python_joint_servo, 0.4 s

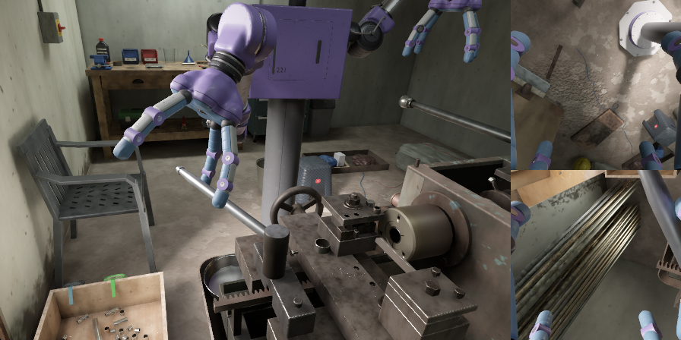R joints 48 1 88 22 -139 -15, 732 -402 362, 34 -51 -78, 68 72 -17, 195, tips 0 -110 179, 121 1 174, 0 110 179, -110 0 179. L joints 24 138 127 -70 103 -98, 328 364 527, 0 0 -100, 0 -100 0, 195, tips 0 110 179, 110 0 179, 0 -110 179, -110 0 179. Camera 1248 -358 602, -89 17 -43, 17 98 4
right.servo_j([0.834, 0.017, 1.533, 0.378, -2.434, -0.256])
right.gripper.move(0.195)
right.move_thumb(0.000, -0.110, 0.179)
right.move_index(0.121, 0.001, 0.174)
right.move_middle(0.000, 0.110, 0.179)
right.move_ring(-0.110, 0.000, 0.179)
left.servo_j([0.423, 2.402, 2.224, -1.222, 1.793, -1.706])
left.gripper.move(0.195)
left.move_thumb(0.000, 0.110, 0.179)
left.move_index(0.110, 0.000, 0.179)
left.move_middle(0.000, -0.110, 0.179)
left.move_ring(-0.110, 0.000, 0.179)

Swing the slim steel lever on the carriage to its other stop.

right.servo_j([0.919, 0.196, 1.350, 0.557, -2.085, -0.746])
right.move_index(0.101, 0.000, 0.182)
right.move_middle(0.000, 0.109, 0.179)
right.move_ring(-0.109, 0.000, 0.179)
left.servo_j([0.421, 2.407, 2.224, -1.218, 1.790, -1.707])
